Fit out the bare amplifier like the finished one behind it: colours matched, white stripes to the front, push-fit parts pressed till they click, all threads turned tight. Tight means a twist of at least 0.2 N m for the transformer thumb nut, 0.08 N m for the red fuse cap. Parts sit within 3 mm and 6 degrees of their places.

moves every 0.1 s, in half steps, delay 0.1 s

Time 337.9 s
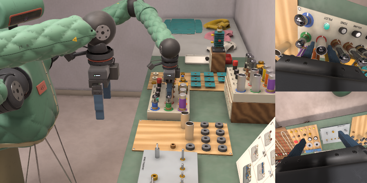C525 R475615471500600500508500600110e355577435 L533680624500600500513500599044e493603742

L500434497e497474490
L503432485e504472478
L508444461e518474451
L519462432e534482426
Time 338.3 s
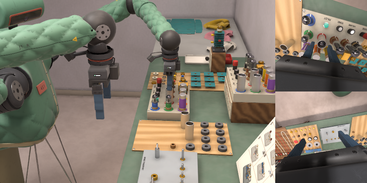C525 R475615471500600500508500600110e355577435 L534668622501600500513500599044e493597739

L526478408e544490404
L529492398e547496393
L527504397e546504391
L528512399e544512391
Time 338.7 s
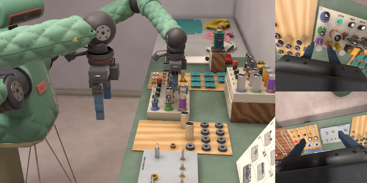C525 R476615471500600500508500600110e355576436 L539665603500600500513500599044e501594720

L526526408e541522399
L522544425e535532414
L516552447e528534434
L506544475e518530461
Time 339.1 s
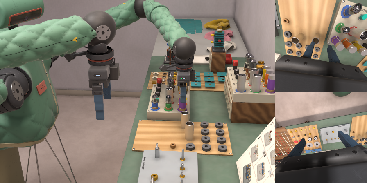C525 R476615471500600500508500600110e355576436 L545671585500600500513500599044e507598704

L500530493e512524479
L499516502e508518489
L498506503e506512492
hold
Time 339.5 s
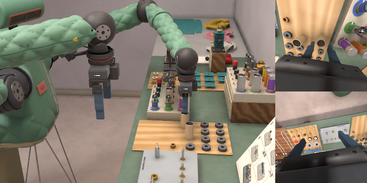C525 R475615471500600500508500600110e355576436 L546678583500600500513500599044e508601702

hold
L499498502
hold
L499512502
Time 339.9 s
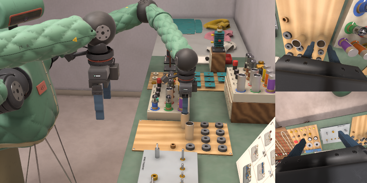C525 R475615471500600500508500600110e355576436 L545678583500600500513500599044e508601702

L497538500
L497552500
L499546502
L499526502
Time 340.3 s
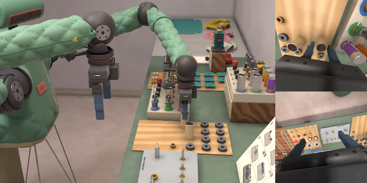C525 R476615471500600500508500600110e355576436 L546687583500600500513500599044e510606702

L498510503
hold
hold
hold
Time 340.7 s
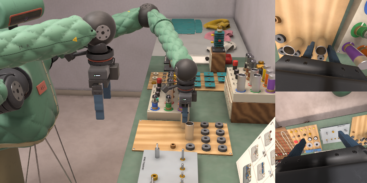C525 R475615471500600500508500600110e355576436 L545689583500600500513500599044e510607702

L499498502500500500460
L499498502500500500460
L497496500500500500460
L497496500500500500490
L498480503500500500490e500492490
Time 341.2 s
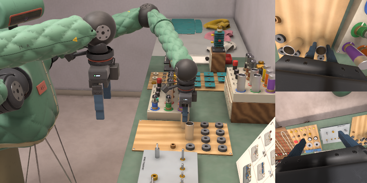C525 R476615471500600500508500600110e355576436 L545689583500600500513500599032e510607702

L498452506500500500490
L492422514
L482404529
L473404547e478460538
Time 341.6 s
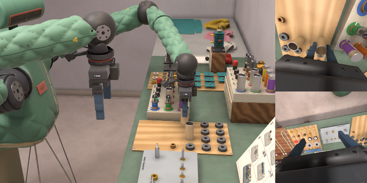C525 R476615471500600500508500600110e355576436 L545678584500600500513500599032e507600705

L466410562e472460553
L460426572e469468564
L455436581e466476572
L457454577e469486567
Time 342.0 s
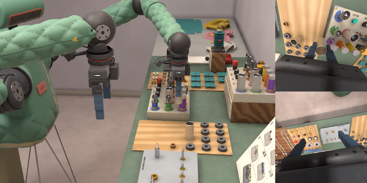C525 R475615471500600500508500600110e355576436 L538662597501600500513500599032e500592720

L462478566e476498557
L475514546e492516536
L487550525e505528513
L494564508e514532498
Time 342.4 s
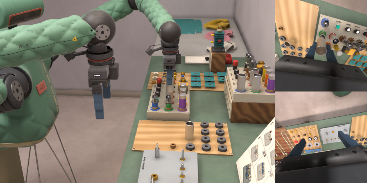C525 R475615471500600500508500600110e355576435 L531660608500600500513500599032e496593729

L499554502e515528493
L497534500e513522492
L498518503e509516494
L498506503e506510495
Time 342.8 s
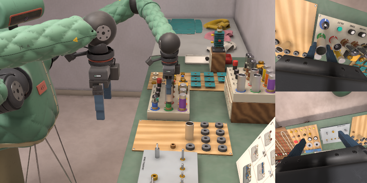C525 R476615471500600500508500600110e355576435 L531670609500600500513500599032e498597729

Le506506492
hold
hold
hold
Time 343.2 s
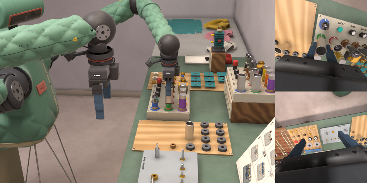C525 R476615471500600500508500600110e355576436 L531671609500600500513500599032e498597729

L499498502
L498500503
L498502503
L498504503
L497506500
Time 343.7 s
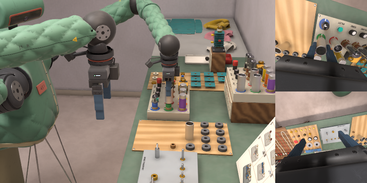C525 R475615471500600500508500600110e355576436 L531672609500600500513500599032e498597729

L497508500
L499508502
L499508502
hold
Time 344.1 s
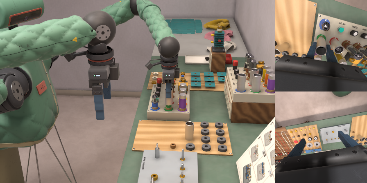C525 R476615471500600500508500600110e355576436 L531674609500600500513500599032e498598729

L498500503
hold
hold
L499510502
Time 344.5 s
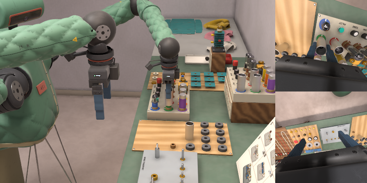C525 R475615471500600500508500600110e355576435 L531674609500600500513500599032e498598729

L499522502
L499526502
L499524502
L496522502
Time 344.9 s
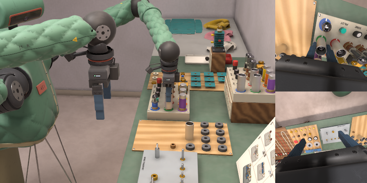C525 R476615471500600500508500600110e355576435 L531680609500600500513500599032e499601729

L496520502e507512493
L499524502e508512489
L499528502
hold
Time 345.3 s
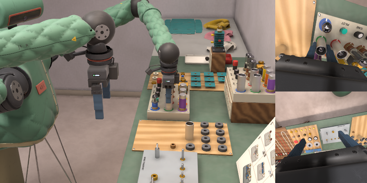C525 R475615471500600500508500600110e355576436 L531680609501600500513500599032e499601729

hold
hold
hold
L498512503
L498502503
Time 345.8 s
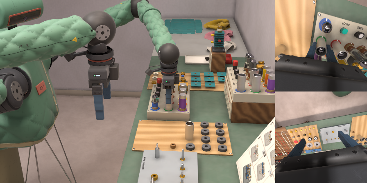C525 R475615471500600500508500600110e356576436 L531681609500600500513500599032e499601729

L499496502
L497492500
hold
hold
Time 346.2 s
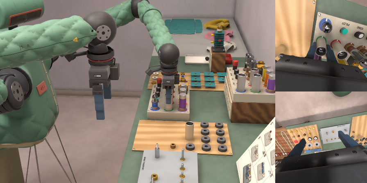C525 R476615471500600500508500600110e355577436 L531681609500600500513500599032e499601729

hold
L499492502500500500512
hold
hold
hold
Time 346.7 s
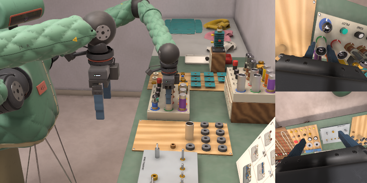C525 R475615471500600500508500600110e355577436 L531680609500600500513500599044e499601729

L498482503
L498452503
L501432496e497472488
L504430481e501470474
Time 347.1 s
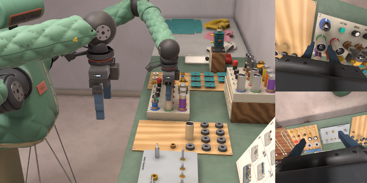C525 R476615471500600500508500600110e355576436 L531672608500600500513500599044e498598729

L513448455e515478444
L525470424e531492416
L534490401e540502393
L535504392e541510381
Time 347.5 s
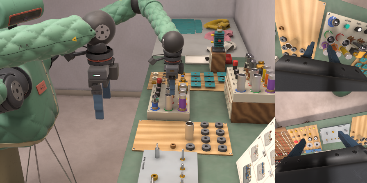C525 R475615471500600500508500600110e355576435 L536665594500600500513500599044e502594715

L534510394e537516384
L533512396e532520383
L532520400e528526385
L531532402e526534385
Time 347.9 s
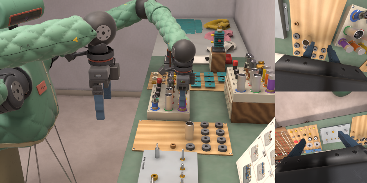C525 R475615471500600500508500600110e355576436 L543669572500600500513500599044e508596693

L525538424e521538409
L514540456e515534442
L506530485
L498520499
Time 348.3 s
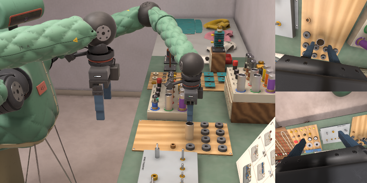C525 R476615471500600500508500600110e355576436 L547677561500600500513500599044e511601681

L498508503
hold
hold
hold
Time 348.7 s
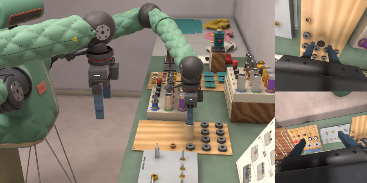C525 R475615471500600500508500600110e355576436 L547678561500600500513500599044e511602681

hold
L498524503
L498548503
L499554502
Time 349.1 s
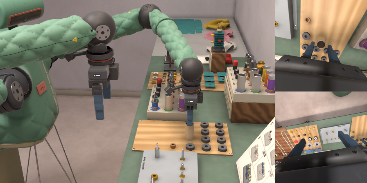C525 R475615471500600500508500600110e355576436 L547683561500600500513500599044e512605681

L499538502
L497518500
hold
hold
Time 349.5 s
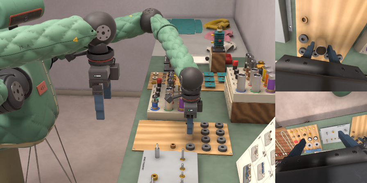C525 R476615471500600500508500600110e355576436 L547689561500600500513500599044e513608681

hold
L500498503500500500460
L500498503500500500460
L498496503500500500461
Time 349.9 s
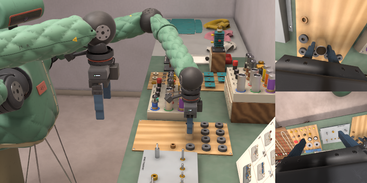C525 R476615471500600500508500600110e355576436 L548689561500600500513500599032e513608681

hold
L498492503
L494474508
L487450518e494478508
L474432540e488464533
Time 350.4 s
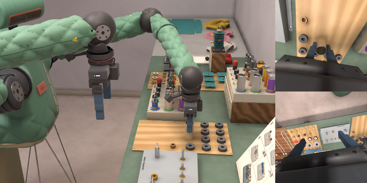C525 R476615471500600500508500600110e355576436 L547686562500600500513500599031e512605683

L460428562e484462557
L452434577e482470573
L449440584e480472576
L448446586e477474577
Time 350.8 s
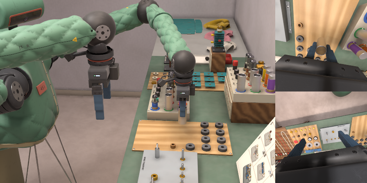C525 R475615471500600500508500600110e355576436 L539672574501600500513500599031e508596698

L447450588e473476579
L445452586e471480578
L443454590e468482583
L442460591e465486583
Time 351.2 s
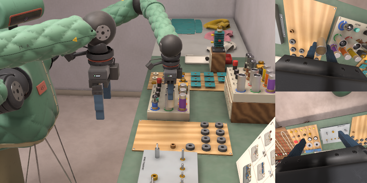C525 R475615471500600500508500600110e355576436 L528663591501600500513500599031e500590717

L445466591e463492582
L452484577e471502568
L461504561e480510552
L477534535e497522528
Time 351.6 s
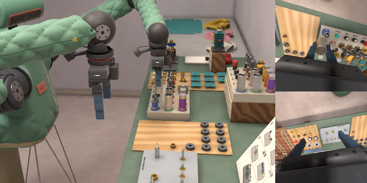C525 R475615471500600500508500600110e355576436 L518658608501600500513500599031e493589732

L491556516e512530504
L498558503e517530493
L499544502e514524490
L498524503e509516494
